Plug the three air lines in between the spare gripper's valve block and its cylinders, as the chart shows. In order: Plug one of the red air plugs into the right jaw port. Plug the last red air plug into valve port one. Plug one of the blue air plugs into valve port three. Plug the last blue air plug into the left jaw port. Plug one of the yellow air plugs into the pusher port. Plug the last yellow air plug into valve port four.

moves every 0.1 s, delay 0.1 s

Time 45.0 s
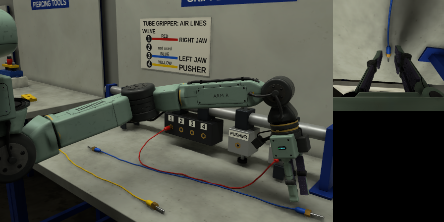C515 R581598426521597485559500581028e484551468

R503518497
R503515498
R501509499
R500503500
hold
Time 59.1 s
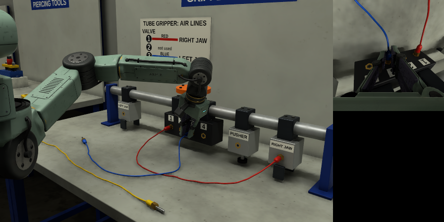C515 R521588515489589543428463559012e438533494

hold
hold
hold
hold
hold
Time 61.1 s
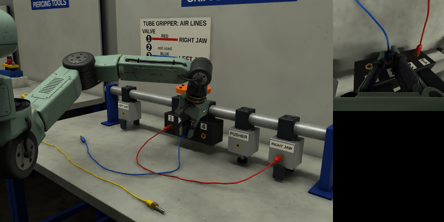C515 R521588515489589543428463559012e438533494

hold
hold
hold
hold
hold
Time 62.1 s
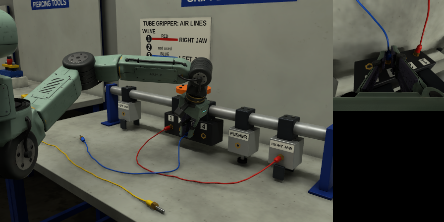C515 R521588515489589543428463559012e438533494

R506501509
hold
hold
hold
hold
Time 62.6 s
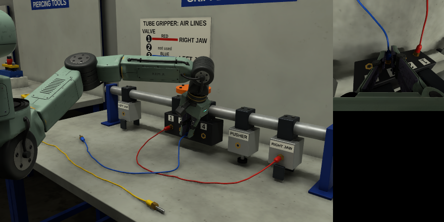C515 R521588515486590541429462559012e439534494

hold
hold
hold
hold
hold
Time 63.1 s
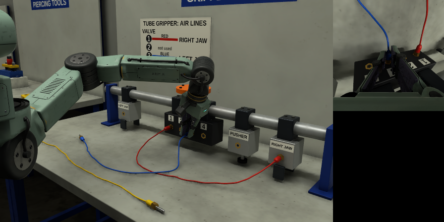C515 R521588515486590541429462559012e440534494

R502502504e496496500
R498502501
R498501500
R498501500
hold
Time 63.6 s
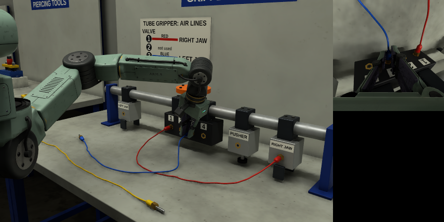C515 R521588515489590543428463559012e438533494

hold
hold
hold
hold
hold
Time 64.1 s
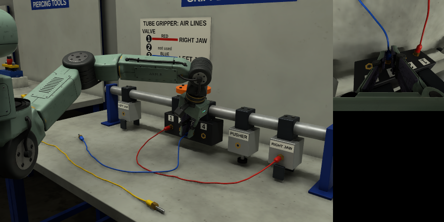C515 R521588515489589543428463559012e438533494

hold
hold
hold
hold
hold
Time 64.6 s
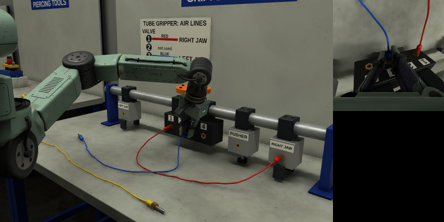C515 R521588515489589543428463559012e437533494

hold
hold
hold
hold
hold
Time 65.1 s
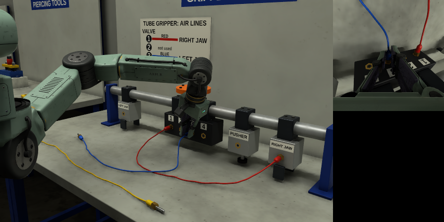C515 R521588515489589543428463559012e437533494

hold
hold
hold
hold
hold
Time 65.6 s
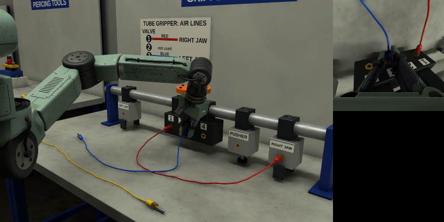C515 R521588515489589543428463559012e437533494

hold
hold
hold
hold
hold
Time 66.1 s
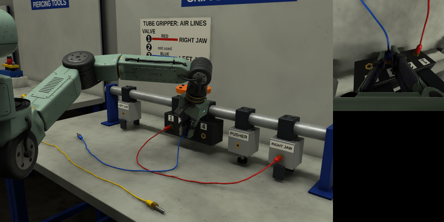C515 R521588515489589543428463559012e437533494

hold
hold
hold
hold
hold
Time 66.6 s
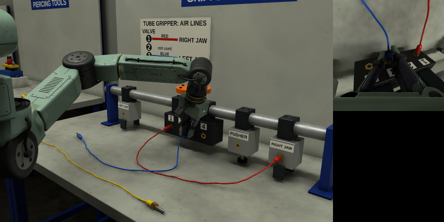C515 R521588515489589543428463559012e437533494

hold
hold
hold
hold
hold
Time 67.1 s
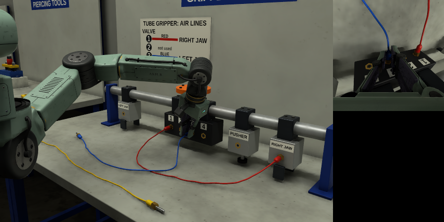C515 R521588515489589543428463559012e437533494

hold
hold
hold
hold
hold
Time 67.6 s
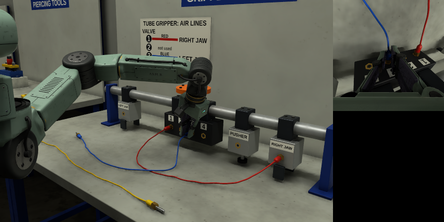C515 R521588515489589543428463559012e437533494

hold
hold
hold
hold
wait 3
R498501500500499501514
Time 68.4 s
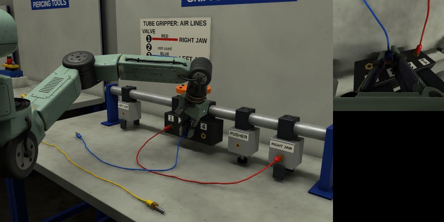C515 R521588515489589543428463559012e437533494

R498501500500499501512
hold
hold
hold
hold
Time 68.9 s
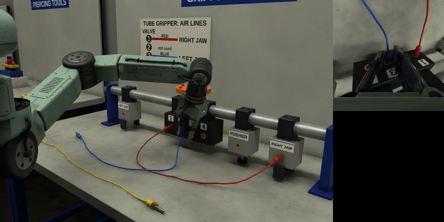C515 R520589515488589543428462558024e438533494

hold
hold
R497493492
R493485485500500499500
R483478483500498498500
R472478488500495495506e468484500
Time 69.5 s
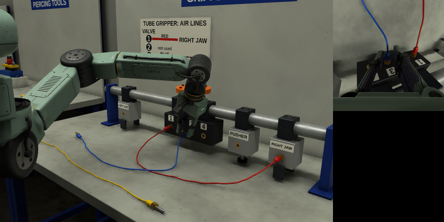C515 R518585511489589543428463558024e436531494

R461483500501493487500e445497508
R455487511504491479500e425512512
R454490516506492473500e415520508
R457491516508493472500
R460492515510494473500
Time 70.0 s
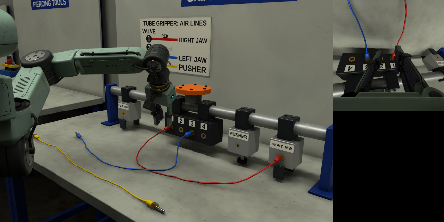C515 R498577513512586549413486547030e406532497

R459492516511494473500
R455493518512492475500e424535479
R450495522512490477500e427536471
R445499526509486484500e441531470
R442504529504484491500e454525471
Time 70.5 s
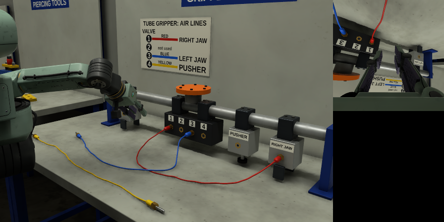C515 R475573523537562569408518534030e366548489

R441508532501482495500e464518473
R442512534498481497500e471513476
R445515534491481500500e484503484
R448518533484481504500
R455517529479482506500
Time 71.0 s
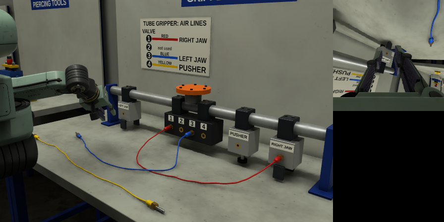C515 R445579540518565574403525502030e348557476

R459517526476483507500e512483509
R464516523475485506500e516478511
R464516523474485505500e519482514
R464518525476484503500e520491516
R464519526479484502500
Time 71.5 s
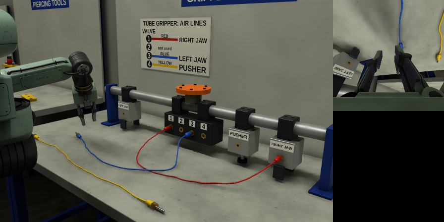C515 R425587553493591541406508467030e353550479

R470516522486487501500
R478511516493491500500
R488506509
R495502504500498500500
hold
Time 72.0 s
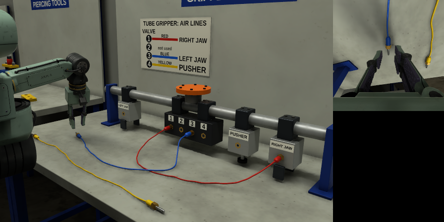C515 R413594562488597522413500451030e359551485

R501500500
R501501499
R503507496
R505514492500500500495
R505519492e496506498
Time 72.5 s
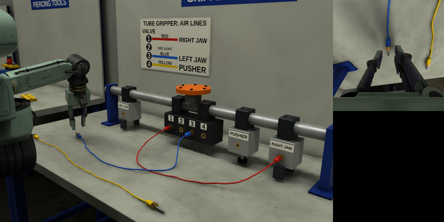C515 R414595561487597522413500450030e359552485

R503520494500499500500
R501519498
R501517501
R500510501
hold
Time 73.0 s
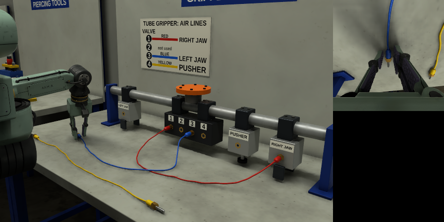C515 R415605559487597522414500450025e357556484

hold
R500500500500500500475
hold
hold
hold
